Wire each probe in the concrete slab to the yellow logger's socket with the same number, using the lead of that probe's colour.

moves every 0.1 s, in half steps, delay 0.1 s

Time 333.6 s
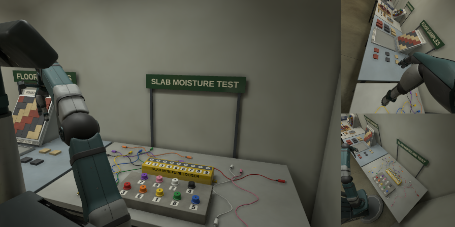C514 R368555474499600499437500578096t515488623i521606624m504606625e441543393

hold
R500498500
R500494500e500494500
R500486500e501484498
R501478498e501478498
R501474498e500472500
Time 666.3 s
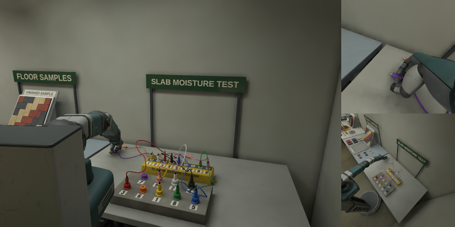C514 R410643576462591517541500591003t518532607i519557609m506544574e428558461

Rt500502498i500497497m500500498
Rm500500497
R498500499503502502500t501503499m500500497
R500502497509514515500i501496499m500500497
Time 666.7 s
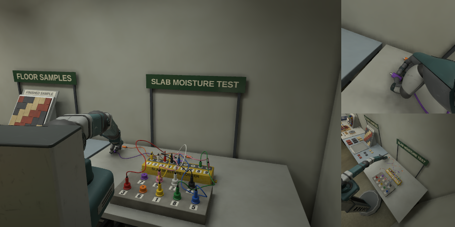C514 R410643576462591517541500591003t518533606i518557608m507544572e428558461

R501502498516526528500m500500497
R502504497522532537500m500500497
R501504496526532541500
R501506496527526537500i500496498m500500497
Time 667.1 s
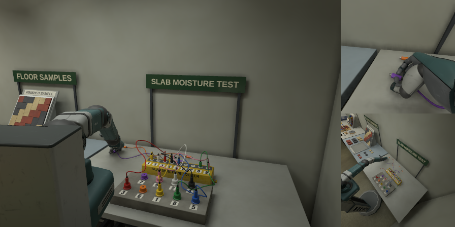C514 R410643576449578536558500582003t518533607i519557609m507544569e428553461

R500504497525518530500
R501504498515510517500
R500502500505504507500
Rt499503499i501495498
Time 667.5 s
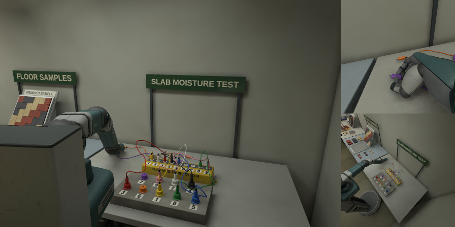C514 R410643577441561553566500575003t519533607i518557609m507544566e428554461

hold
hold
hold
hold
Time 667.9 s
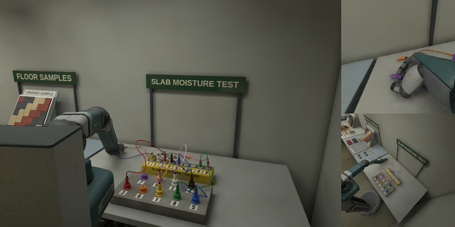C514 R409643577441561553567500575003t518533607i519557609m507544566e428554461

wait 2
Rt500510495i502490494m500500501
Rt502518489i504482488
Rt503526482i506475480m500500499
R500498500t503527482m500501498
R500490500m500500497
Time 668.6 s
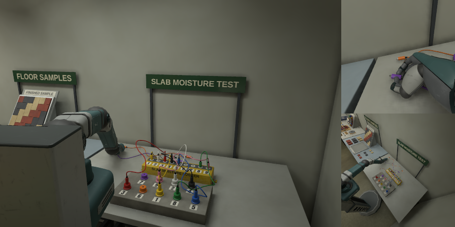C514 R409643577441561553567500575002t518533607i518557609m507544567e428554461

R503462500t503527481m500501497
R506432499
R512404497500502500500
R522392494500504500500
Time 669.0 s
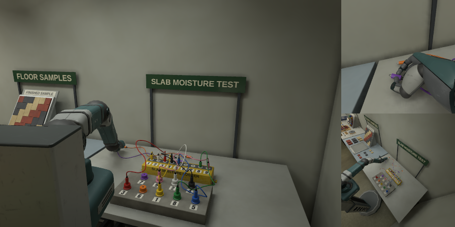C514 R410635577441561553567500574002t518533608i518556609m507545563e428546462

R540390491500506500500
R555394488500508500500
R565400485498510499500
R570402486498510499500
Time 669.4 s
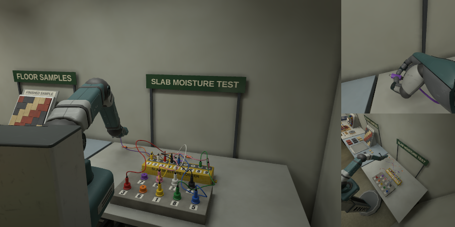C514 R419612575443561556570500571002t518534608i518556609m507545563e432523459

R570402486500510500500
R568400485500510500500
R564398484500510500500
R559396483500508500500
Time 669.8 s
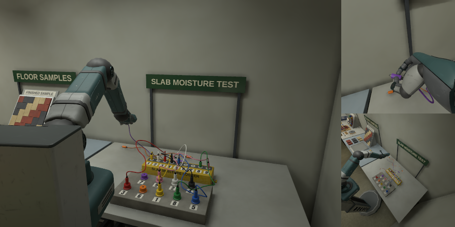C514 R433591572448561560575500566002t518534608i518556609m507545563e438506452

R554394484498508499500
R554390484498508499500
R551390484500508500500
R551390484500508500500
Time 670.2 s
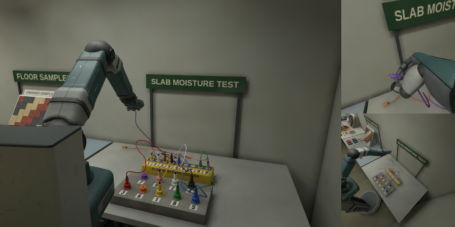C514 R447565568452561563580500561002t518534608i518556609m507545563e443488439

R548390484500508500500
R546390483500508500500
R540386485500506500500
R531382486498504499500
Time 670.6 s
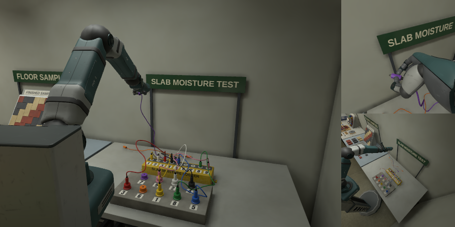C514 R457541565456561566583500556002t518534608i518556609m507545563e444479430

R518382486
R507380488500502500500
R499380489
R493384489500500500500
